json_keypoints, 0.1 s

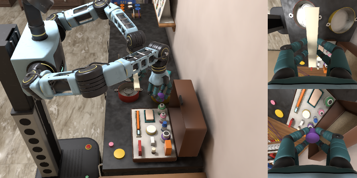R 565 -221 249, 8 -15 -99, 87 50 0, 13, tips 19 -14 130, 19 15 130, -19 15 130, -19 -14 130. L 477 -25 208, 0 1 -100, 100 -2 0, 20, tips 19 18 130, 19 -18 131, -19 -18 130, -19 18 131. Base. Camera 374 -992 1013, 7 73 -68, 100 -9 0
{"right": {"points": [555.0, -203.2, 367.5, 550.8, -229.0, 249.2, 579.5, -212.4, 249.2], "thumb": [18.8, -14.2, 129.8], "index": [18.6, 15.1, 129.9], "middle": [-18.6, 14.5, 130.1], "ring": [-18.6, -14.1, 129.9]}, "left": {"points": [476.3, -26.0, 328.3, 496.6, -25.8, 208.4, 456.7, -24.9, 208.2], "thumb": [18.9, 17.8, 130.2], "index": [18.6, -18.4, 130.7], "middle": [-18.6, -17.9, 130.2], "ring": [-18.6, 18.4, 130.6]}, "base": [0.0, 0.0, 0.000]}

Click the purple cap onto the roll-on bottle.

{"right": {"points": [554.4, -201.8, 368.2, 555.9, -224.4, 249.9, 573.2, -214.4, 249.9], "thumb": [18.7, -3.8, 125.3], "index": [18.6, -1.6, 122.1], "middle": [-18.6, -1.5, 123.6], "ring": [-18.6, 1.7, 123.0]}, "left": {"points": [475.7, -24.6, 328.7, 488.6, -24.4, 208.8, 463.6, -23.9, 208.7], "thumb": [18.9, 8.2, 126.6], "index": [18.6, -2.4, 124.7], "middle": [-18.6, -4.0, 124.8], "ring": [-18.6, 5.3, 126.3]}, "base": [-0.2, -50.0, -0.018]}
